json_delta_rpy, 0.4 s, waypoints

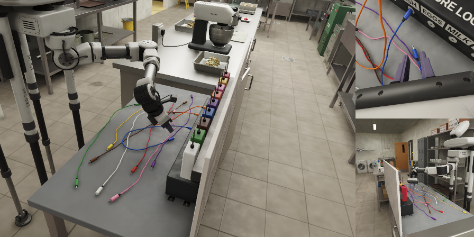R 736 -21 79, 34 42 -84, 76 -65 -2, 23. Base. Camera 1002 -885 717, -22 81 -55, 95 31 9

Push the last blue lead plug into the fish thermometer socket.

{"arm": {"position": {"x": -7.1, "y": -12.7, "z": -18.1}, "rotation": {"roll": 1.4, "pitch": -1.7, "yaw": 9.3}}, "base": {"forward": 0.0, "left": -0.1, "turn_left": 0.0}}
